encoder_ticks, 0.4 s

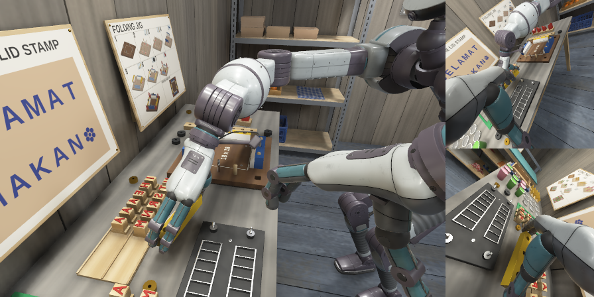R joints 124 1 -88 62 71 -53 2, 914 272 66, 23 -12 -96, 51 86 1, 119, tips 22 -26 145, 31 140 147, 5 139 151. L joints 145 76 -97 89 121 -76 -47, 711 489 211, -1 0 -100, -50 87 0, 119, tips 21 35 140, 30 -151 139, 6 -151 141. Torso joints 291. Camera 893 695 479, -14 -86 -50, -99 15 1
3455,2054,1044,2750,2851,1442,2076,119,22,-26,145,31,140,147,5,139,151,3697,2907,940,3060,3429,1185,1512,119,21,35,140,30,-151,139,6,-151,141,291

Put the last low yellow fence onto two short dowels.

3507,2129,997,2938,2691,1243,2552,119,18,-20,147,29,127,152,6,127,153,3697,2908,940,3060,3429,1185,1512,119,21,35,140,30,-150,139,6,-151,141,291
